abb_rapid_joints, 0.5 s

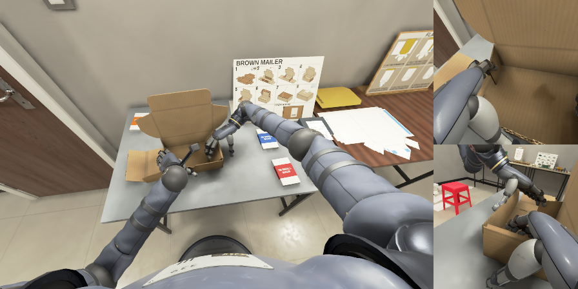R joints 60 13 -73 35 122 -95 -78, 490 -65 40, -57 14 -81, -17 95 28, 90, tips 15 -5 125, 21 99 126, 4 100 125, -12 99 121, -28 99 105. L joints 5 14 -39 118 -24 -88 91, 469 100 37, 32 -27 -91, -70 -71 -3, 96, tips 15 36 106, 21 -130 107, 4 -131 108, -12 -131 104, -31 -125 83. Torso joints 726. Base. Head -6 54. Camera 121 -8 628, 59 -6 -81, -11 -99 0
T_ROB_R: MoveAbsJ [59.7,12.8,-72.6,35.4,122.0,-95.4,-78.4], vmax, fine, tool0;
T_ROB_R: g_MoveTo 89.9;
T_ROB_R: Set_thumb [15.3,-5.4,124.9];
T_ROB_R: Set_index [20.6,99.3,125.7];
T_ROB_R: Set_middle [4.2,99.7,125.5];
T_ROB_R: Set_ring [-12.3,99.3,121.4];
T_ROB_R: Set_little [-27.7,99.2,105.0];
T_ROB_L: MoveAbsJ [4.8,13.8,-39.1,118.0,-24.1,-88.0,91.0], vmax, fine, tool0;
T_ROB_L: g_MoveTo 96.0;
T_ROB_L: Set_thumb [15.0,36.3,105.7];
T_ROB_L: Set_index [21.3,-130.4,106.8];
T_ROB_L: Set_middle [3.9,-130.9,107.7];
T_ROB_L: Set_ring [-12.4,-130.6,104.2];
T_ROB_L: Set_little [-30.7,-125.1,83.3];
Set_torso [725.5];
Set_base [0.0,0.0,0.0];
Set_head [-6.1,53.9];

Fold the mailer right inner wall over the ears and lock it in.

T_ROB_R: MoveAbsJ [58.9,21.9,-71.3,55.2,120.4,-86.0,-66.2], vmax, fine, tool0;
T_ROB_R: g_MoveTo 89.7;
T_ROB_R: Set_thumb [15.4,-5.3,124.9];
T_ROB_R: Set_index [20.5,99.6,125.5];
T_ROB_R: Set_middle [4.3,100.0,125.6];
T_ROB_R: Set_ring [-12.2,99.0,121.2];
T_ROB_R: Set_little [-27.8,99.4,104.8];
T_ROB_L: MoveAbsJ [4.5,13.8,-38.8,118.0,-23.5,-87.6,91.5], vmax, fine, tool0;
T_ROB_L: Set_thumb [15.1,35.7,106.1];
T_ROB_L: Set_index [-0.7,-140.0,92.8];
T_ROB_L: Set_middle [15.9,-102.8,116.6];
T_ROB_L: Set_ring [-12.7,-131.3,103.9];
T_ROB_L: Set_little [-30.4,-125.2,83.3];
Set_head [-5.9,53.9];
